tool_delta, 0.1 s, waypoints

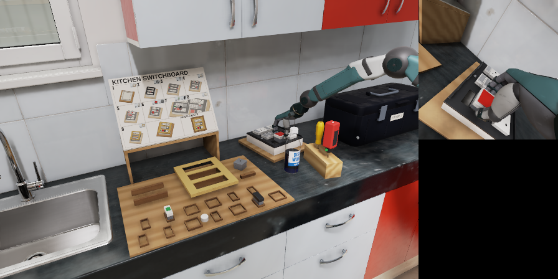R 312 560 1218, -11 99 -3, -51 -3 86, 40, tips 15 19 124, 21 74 125, 4 74 126. Base. Camera 652, -2 42 91, 100 6 0

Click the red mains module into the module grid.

R499500505500500500486t501514498i500491499m500495499 B499500501
